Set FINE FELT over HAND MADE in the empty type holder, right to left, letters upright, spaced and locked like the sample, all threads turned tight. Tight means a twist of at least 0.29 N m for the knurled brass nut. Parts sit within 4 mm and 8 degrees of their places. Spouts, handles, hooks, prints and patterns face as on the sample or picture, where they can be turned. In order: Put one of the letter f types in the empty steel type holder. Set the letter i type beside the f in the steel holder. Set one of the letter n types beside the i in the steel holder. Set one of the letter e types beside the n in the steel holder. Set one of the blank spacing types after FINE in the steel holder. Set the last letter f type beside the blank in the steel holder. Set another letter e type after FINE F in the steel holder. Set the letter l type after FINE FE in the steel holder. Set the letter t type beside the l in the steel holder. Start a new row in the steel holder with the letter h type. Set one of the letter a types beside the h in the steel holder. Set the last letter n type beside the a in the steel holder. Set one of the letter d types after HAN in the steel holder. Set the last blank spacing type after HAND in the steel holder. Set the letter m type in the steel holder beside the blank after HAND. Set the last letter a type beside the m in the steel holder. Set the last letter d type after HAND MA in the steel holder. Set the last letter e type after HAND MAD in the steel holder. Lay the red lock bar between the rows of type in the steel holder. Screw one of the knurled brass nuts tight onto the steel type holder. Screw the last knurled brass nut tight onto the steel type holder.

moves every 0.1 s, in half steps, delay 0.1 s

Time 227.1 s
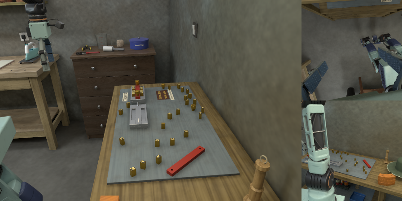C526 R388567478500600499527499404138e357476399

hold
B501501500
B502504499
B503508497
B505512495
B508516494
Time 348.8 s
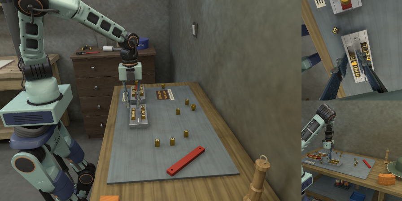C526 R476608471500600501600500507028e411497427

R531474435499508502500e490512475
R546488408500510500500e496522466
R551496393500512500500
R554500386500512500500
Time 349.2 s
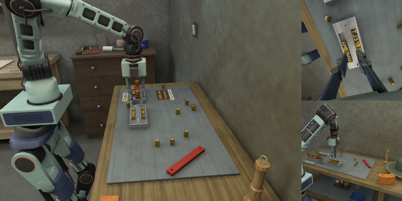C526 R483603455499600501600501501028e410501420

R557502383498512499500
R557506383498512499500e518542468
R556514387498512499500e525548469
R546522402498510499500e526544476
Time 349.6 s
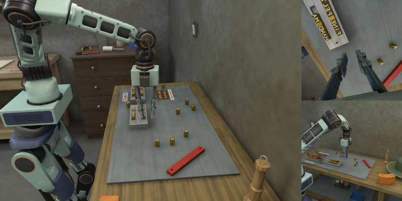C526 R494604432499600501600501493028e412508414

R537526426496508499500e523538483
R523526455e517526489
R512520481498502499500
R504512495
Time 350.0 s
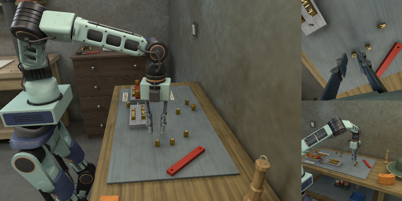C526 R501609415499600501599502487028e417517410

hold
hold
hold
hold
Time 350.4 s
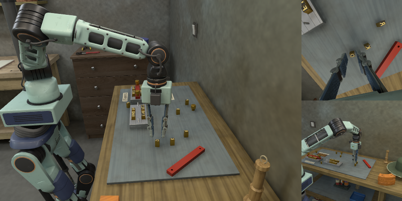C526 R502611415499600500599501487028e418517410

R500510500501502498500
R499522502501504498500
R500526500500504500500
R500524500
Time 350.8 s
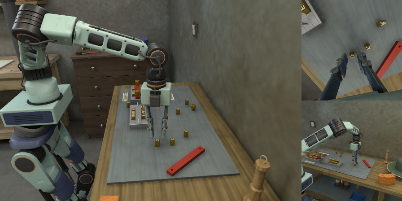C526 R502613415500600501599501485028e418518409

R500518500
R500512500
R500506500
hold
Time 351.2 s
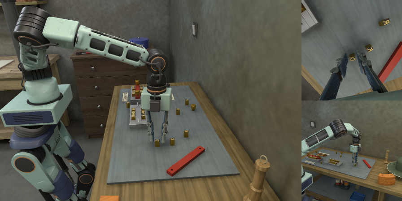C526 R502617415499600500599501484028e419519409

hold
hold
R500500500500500500481
hold
hold
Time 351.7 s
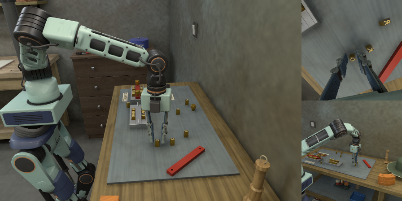C526 R502617415499600500599501484023e419519409

hold
hold
hold
R499492502500500500494
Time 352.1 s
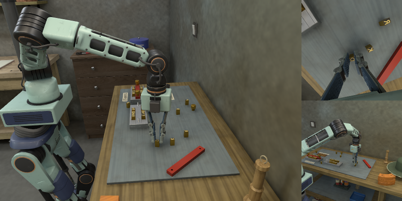C526 R502617415499600500599501484015e419519409

R499478502
R495464513
R486450531500496500500
R473450558500492500500e477460517
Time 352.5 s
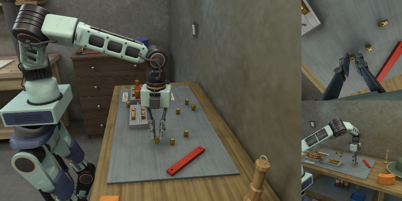C526 R501613416500600501599501484015e418517410

R460460588500490500500e474456522
R451476606499490502500e477456527
R448488613501488503500
R448498615502486501500
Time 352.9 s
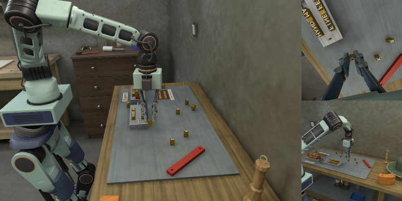C526 R492604437500600499600500492015e411505417

R448500615502486501500
R448500613502488501500e499476532
R452502610502488501500
R457506595504490501500
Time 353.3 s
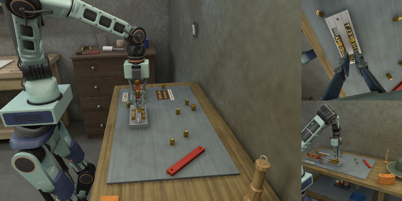C526 R481604462500600499600500502015e411498425

R468508571501492503500
R482510540
R493508519502498501500
R499506504
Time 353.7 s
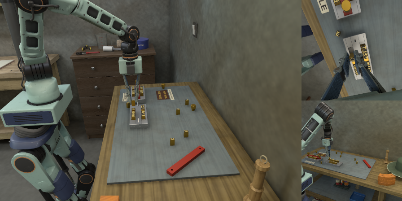C526 R475605475499600499600501507015e413496429

hold
hold
hold
R501512498
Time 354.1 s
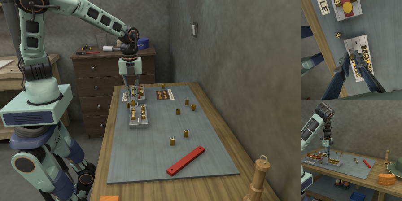C526 R475606475499600500600501507015e413496429

R501524498
R500526500
R500520500
R499518497
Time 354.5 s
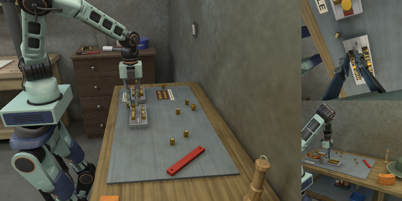C526 R475611475499600500600501507015e415498429

R501516496
R501512496
R501508496
hold
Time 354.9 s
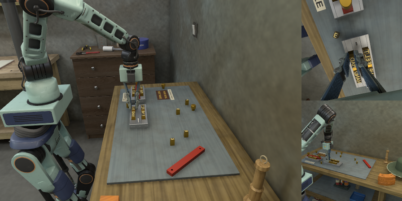C526 R475614475499600500600501507015e417499428

hold
R501502498500500500513
hold
R500502500
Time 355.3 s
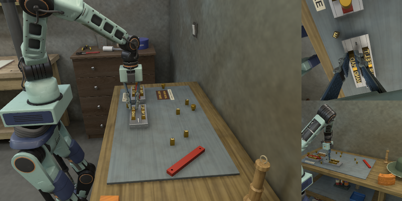C526 R476614474499600500600501507022e417499428

Re501502496
R497492501498498499500
R497480503496494499500
R493466512490480498500
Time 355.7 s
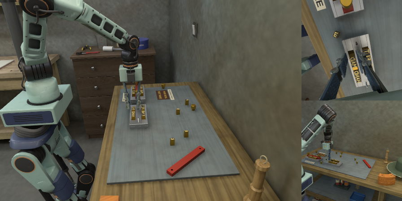C526 R475612475500600499600500509028e416498429

R489454524480462497500
R485456535471448491500e492468550
R481470540468438488500
R480488542468432483500
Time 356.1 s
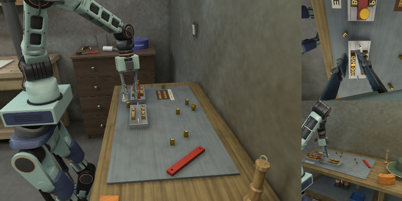C526 R472604481509598481589500545028e414491439

R480506542472434479500
R481518538477442481500
R487524527485456484500e504490536
R494524517493474491500e510498519
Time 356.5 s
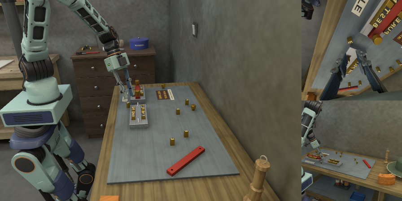C526 R469607489534590473562501578028e412486450

R497520507497488497500e512502509
R499512502e510504502
R500506500
hold
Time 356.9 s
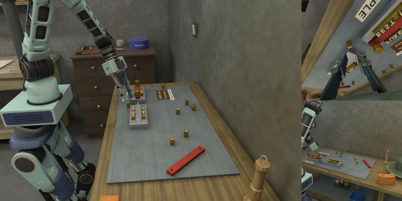C526 R468610490537589473558501582028e414487452

hold
hold
R500510500500502500500
R500520500500506500500
R500524500
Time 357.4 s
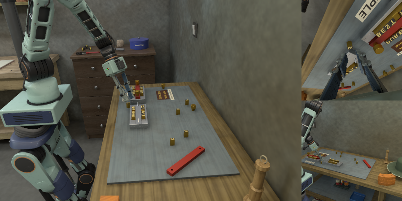C526 R468610490536589473558501581028e415487452

R500522500
R500518500
R500512500
R500506500
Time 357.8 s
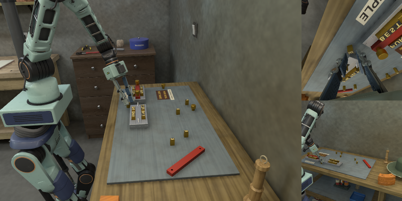C526 R468615490536589472560501580028e421490453

hold
hold
hold
R500500500500502500481
hold
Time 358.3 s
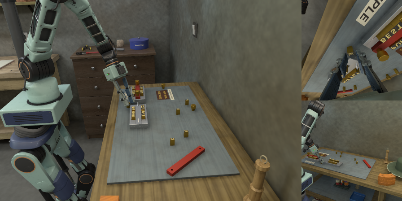C526 R468616490536589472560501580028e421490453

hold
hold
hold
hold
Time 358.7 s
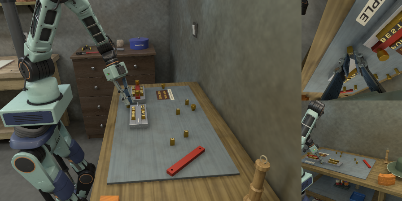C526 R468616490535589472561501579015e422490453

R500492500500502500500
R501480498500510500500
R502464494500528500500
R504452491500554500500e495494513
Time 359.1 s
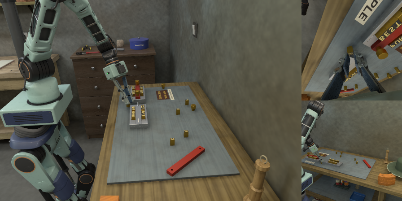C526 R468613490534589470565501576015e419488454

R504456489500578500500e519506518
R502470488500594500500e539518521
R503484486498598499500e550528519
R505494487498598499500e551532513
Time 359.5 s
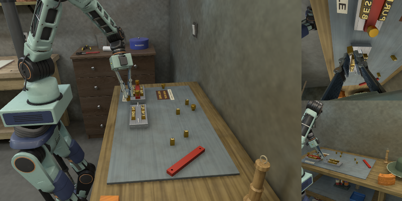C526 R469605488514589458594501533015e423490457

R505500487500600500500e545532504
R505502487500600500500e538530495
R503500486500600500500e528526487
R502500488500600500500e518520481
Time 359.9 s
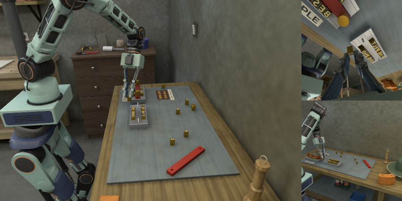C526 R470605485480589459591501458015e433497458

R504500489498600499500e509514476
R506502489498600499500e501510470
R506500489500600500500e489502466
R506500489501600498500e479494464
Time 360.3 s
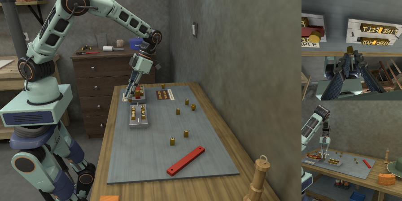C526 R471605482457589484535500406015e436501453

R508500490501600498500
R508500490500600500500
R509500488500600500500
R509500488500600500500
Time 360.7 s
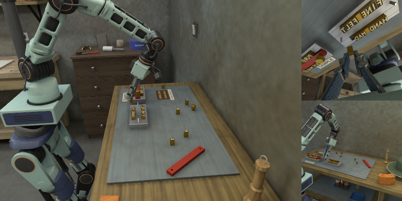C526 R472605480459589522452500412015e426496445

R509498488500600500500e439464487
R509498488500596500500e437464497
R508500490500584500500e443466510
R507502494498560499500e458476514
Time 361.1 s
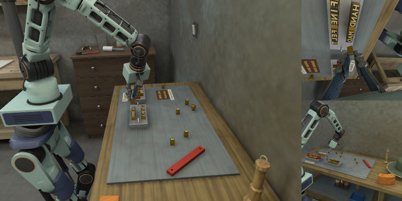C526 R474605478482589543408499461015e416490443

R504504495498536499500e477486510
R503504499500516500500
hold
hold
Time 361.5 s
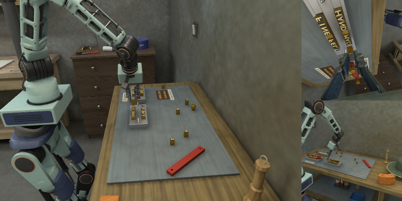C526 R475605477496589546400500493015e410487446

hold
R498512499500500500500
R498522499
R499524497
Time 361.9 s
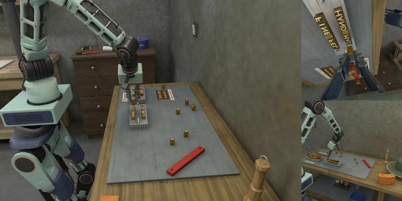C526 R475607477496589546400499493015e411487445

R501520498
R500516500
R500516500
R498514499
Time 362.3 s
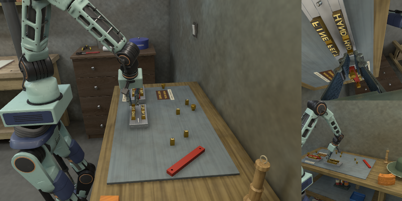C526 R475611477496589546400499493015e413489443

R498512499
hold
hold
R500504500499500502519
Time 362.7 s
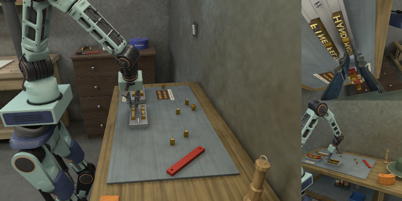C526 R475613477496589546400500493015e414490443

hold
hold
hold
hold
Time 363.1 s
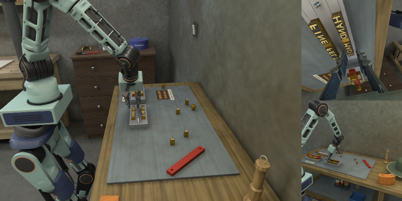C526 R475614477496589546400499493035e415490442

hold
R500496500
R500486500
R500476500
R501470498
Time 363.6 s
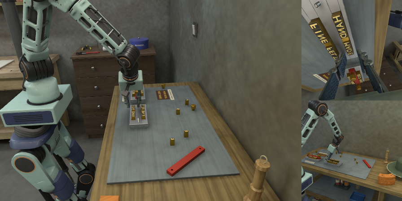C526 R475612477496589545400499493034e414489443

R503470493500496500500
R511482472496480499500
R521494444493462497500
R535500413488442498500
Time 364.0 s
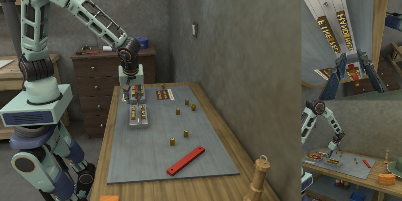C526 R476606472492590543402500482034e414489443

R545502389487426495500e554550459
R548502379486418492500e552552460
R548502373485416488500e543548467
R550502374487416484500e535542470
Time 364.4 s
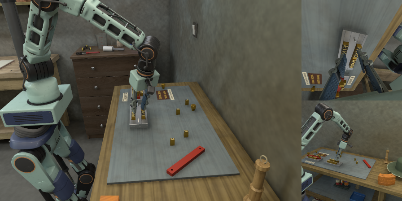C526 R486607448477594525426500433034e425500435

R550502374489414485500e526538471
R552502374491414484500e517536468
R552502374494416481500
R553500372499414480500
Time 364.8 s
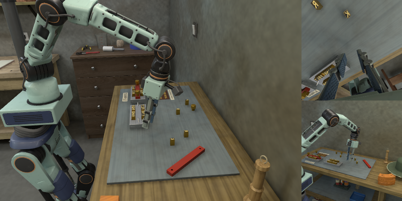C526 R495607423478597507473501404034e429507429

R552502374501414481500
R553510379503416482500
R551518383505420482500
R540524406506436485500
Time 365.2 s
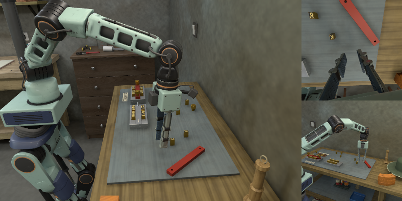C526 R507608392492600499543502410034e431521417

R528528432504452489500
R519524462501472492500
R509518488500490496500
R503510499
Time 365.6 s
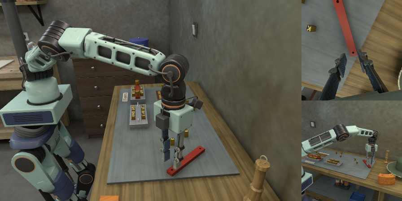C526 R512614380499600501568501427034e432530412

hold
hold
hold
R500508500
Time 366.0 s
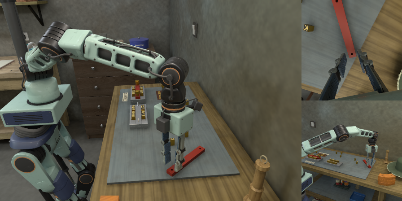C526 R512615380499600500568501427034e432530412

R500516500e501512492
R500520500
R500518500
R500512500
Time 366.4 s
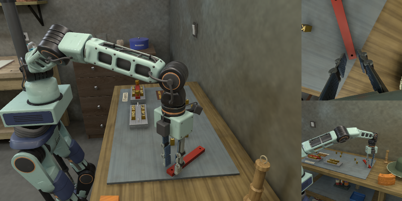C526 R512618380499600500568501427034e432531411

R500510500
hold
hold
hold
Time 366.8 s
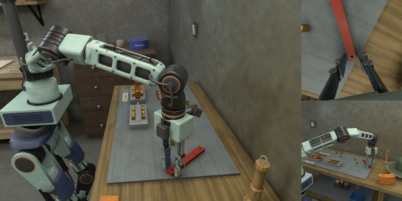C526 R512620380499600500568501427034e432532411

R500500500500500500477
hold
hold
hold
hold
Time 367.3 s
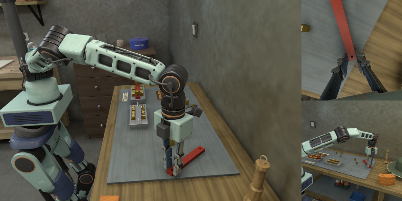C526 R512620380499600500568501427024e432532411

hold
R499492504500498500500
R494480511500496500500
R485462533500488500500
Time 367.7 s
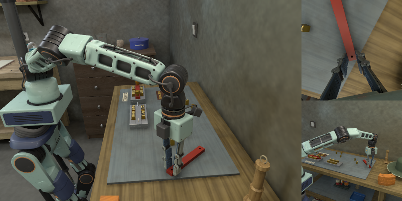C526 R512619380499600500569501428024e431530411

R472444562502476501500
R460442589502466501500
R451454606502462501500e442420517
R448474613502458501500e444432517
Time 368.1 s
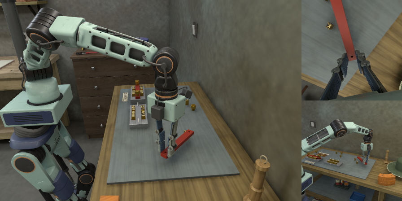C526 R506609393499600500580501440024e424518414

R448488615502456501500e454444521
R448496615504456501500
R447498617504456501500
R448500615504458501500
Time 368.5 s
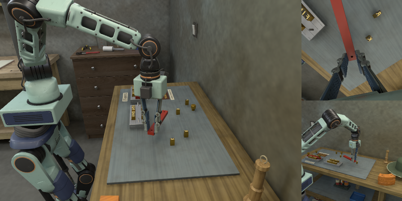C526 R495605418499600499595500469024e414504419

R450502614502458501500e476470523
R457506597502464501500
R467510569504474501500
R482510542504484500500
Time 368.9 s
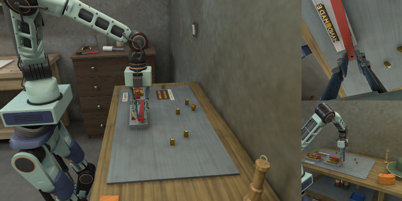C526 R484606443499600499600501502024e408496426

R493508519502492501500
R500504504502498501500
R502502501
hold
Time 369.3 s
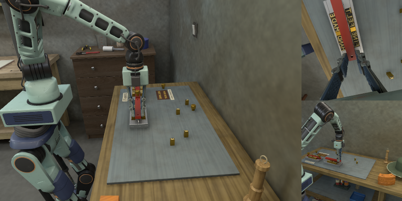C526 R483608447499600500600501507024e409496426

hold
hold
R501502498
R501504498
